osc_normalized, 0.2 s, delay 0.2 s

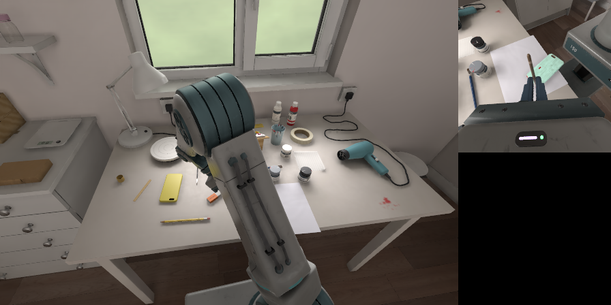R 409 12 860, -37 -66 -65, -88 48 1, 5. Base. Head -11 42. Camera 5 134 1420, 72 -14 -67, -20 -98 0

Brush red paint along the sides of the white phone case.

[-0.007, 0.001, -0.001, 0.000, -0.001, 0.103, 0.99, 0.000, 0.000, 0.000, 0.000, 0.000]
